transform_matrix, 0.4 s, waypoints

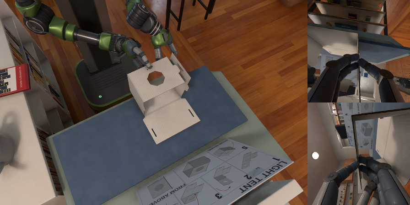R 508 94 142, 98 21 0, 0 0 -100, 0, tips 0 -7 144, 12 6 146, -12 6 146. L 508 196 88, 77 -6 -64, 0 100 -9, 0, tips 0 7 144, 12 -7 146, -12 -6 146. Base. Camera 928 -118 826, -36 21 -91, 48 88 1
right matrix: 0.210 -0.004 0.978 0.508 -0.978 0.001 0.210 0.094 -0.002 -1.000 -0.004 0.142; gripper: 0.000; thumb: 0.000 -0.007 0.144; index: 0.012 0.006 0.146; middle: -0.012 0.006 0.146
left matrix: -0.640 0.003 0.768 0.508 -0.064 0.996 -0.057 0.196 -0.766 -0.085 -0.638 0.088; gripper: 0.000; thumb: 0.000 0.007 0.144; index: 0.012 -0.007 0.146; middle: -0.012 -0.006 0.146
base: 0.000 0.000 0.000

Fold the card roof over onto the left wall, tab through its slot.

right matrix: 0.210 -0.004 0.978 0.509 -0.978 0.002 0.210 0.094 -0.003 -1.000 -0.004 0.142; thumb: 0.000 0.015 0.131; index: 0.012 -0.011 0.137; middle: -0.012 -0.011 0.137
left matrix: -0.640 0.003 0.768 0.508 0.061 0.997 0.046 0.183 -0.766 0.077 -0.638 0.088; thumb: 0.000 -0.014 0.132; index: 0.012 0.012 0.136; middle: -0.012 0.011 0.137
